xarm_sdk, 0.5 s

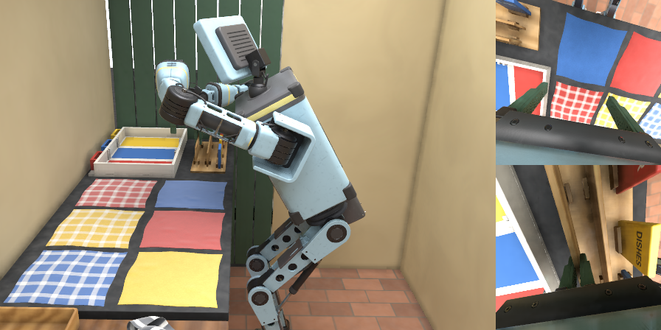R 380 -413 876, 0 0 -100, -100 0 0, 7. L 431 -30 1066, 0 0 -100, 0 100 0, 110. Base. Camera 201 1653 1569, -2 -93 -36, -100 1 3
right.set_servo_cartesian([379.8, -412.9, 876.1, 179.8, -0.2, -90.1])
right.set_gripper_position(57)
left.set_servo_cartesian([431.2, -30.2, 1066.0, -180.0, 0.0, -179.9])
left.set_gripper_position(850)
base.move(0.0, 0.0, 0.0)

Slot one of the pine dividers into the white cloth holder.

right.set_servo_cartesian([385.4, -415.7, 939.7, 179.7, -0.2, -90.6])
right.set_gripper_position(0)
left.set_servo_cartesian([431.1, -30.1, 1066.0, -180.0, 0.0, -179.9])
